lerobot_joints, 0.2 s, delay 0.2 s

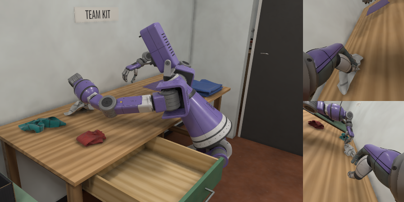R joints 136 95 -80 120 113 -57 -17, 454 -297 968, 20 17 -97, 72 64 26, 31, tips 15 24 124, 21 70 125, 4 70 125, -12 70 122. L joints 113 14 -52 56 88 -79 -44, 654 -6 880, 2 -10 -100, -19 98 -10, 0, tips 14 -39 125, 21 -53 126, 3 -52 126, -13 -47 122. Torso joints 264. Base. Camera -69 1446 1491, 19 -92 -35, -98 -21 3
{"right_j1.pos": 136.1, "right_j2.pos": 95.1, "right_j3.pos": -79.6, "right_j4.pos": 120.5, "right_j5.pos": 113.4, "right_j6.pos": -57.3, "right_j7.pos": -16.6, "right_grip.pos": 33, "right_thumb_x.pos": 15.3, "right_thumb_y.pos": 23.6, "right_thumb_z.pos": 124.0, "right_index_x.pos": 20.9, "right_index_y.pos": 69.7, "right_index_z.pos": 125.3, "right_middle_x.pos": 4.3, "right_middle_y.pos": 70.4, "right_middle_z.pos": 125.0, "right_ring_x.pos": -12.5, "right_ring_y.pos": 70.2, "right_ring_z.pos": 121.9, "left_j1.pos": 113.2, "left_j2.pos": 13.7, "left_j3.pos": -51.7, "left_j4.pos": 56.1, "left_j5.pos": 88.4, "left_j6.pos": -79.4, "left_j7.pos": -44.1, "left_grip.pos": 0, "left_thumb_x.pos": 14.2, "left_thumb_y.pos": -39.3, "left_thumb_z.pos": 125.0, "left_index_x.pos": 21.1, "left_index_y.pos": -52.9, "left_index_z.pos": 126.4, "left_middle_x.pos": 3.2, "left_middle_y.pos": -51.9, "left_middle_z.pos": 125.8, "left_ring_x.pos": -12.6, "left_ring_y.pos": -47.5, "left_ring_z.pos": 122.0, "t1.pos": 263.7, "forward.pos": 0.0, "left.pos": 0.0, "turn_left.pos": 0.0}

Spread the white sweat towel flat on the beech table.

{"right_j1.pos": 136.1, "right_j2.pos": 95.1, "right_j3.pos": -79.6, "right_j4.pos": 120.5, "right_j5.pos": 113.4, "right_j6.pos": -57.3, "right_j7.pos": -16.6, "right_grip.pos": 33, "right_thumb_x.pos": 15.2, "right_thumb_y.pos": 23.7, "right_thumb_z.pos": 124.1, "right_index_x.pos": 20.9, "right_index_y.pos": 69.6, "right_index_z.pos": 125.3, "right_middle_x.pos": 4.3, "right_middle_y.pos": 70.2, "right_middle_z.pos": 125.0, "right_ring_x.pos": -12.5, "right_ring_y.pos": 70.4, "right_ring_z.pos": 121.9, "left_j1.pos": 113.4, "left_j2.pos": 18.5, "left_j3.pos": -49.5, "left_j4.pos": 68.7, "left_j5.pos": 87.2, "left_j6.pos": -76.9, "left_j7.pos": -30.8, "left_grip.pos": 0, "left_thumb_x.pos": 19.3, "left_thumb_y.pos": -75.6, "left_thumb_z.pos": 106.3, "left_index_x.pos": 18.7, "left_index_y.pos": -29.7, "left_index_z.pos": 115.1, "left_middle_x.pos": 4.7, "left_middle_y.pos": -41.5, "left_middle_z.pos": 120.1, "left_ring_x.pos": -12.6, "left_ring_y.pos": -47.4, "left_ring_z.pos": 122.0, "t1.pos": 263.8, "forward.pos": -0.1, "left.pos": -0.1, "turn_left.pos": 0.0}
